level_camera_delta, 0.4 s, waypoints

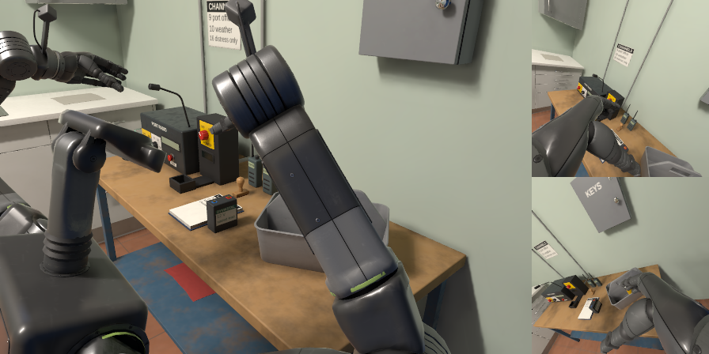R -19 164 594, -50 49 71, 84 5 55, 96, tips 15 -12 123, 21 106 124, 4 106 125, -13 107 122, -28 104 102. L -340 155 951, 83 49 27, 23 14 -96, 96, tips 15 12 123, 21 -106 124, 4 -106 125, -13 -107 122, -28 -104 102. Camera 667, 0 39 92, 100 -1 0

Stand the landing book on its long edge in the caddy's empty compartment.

R502510502 L501510502
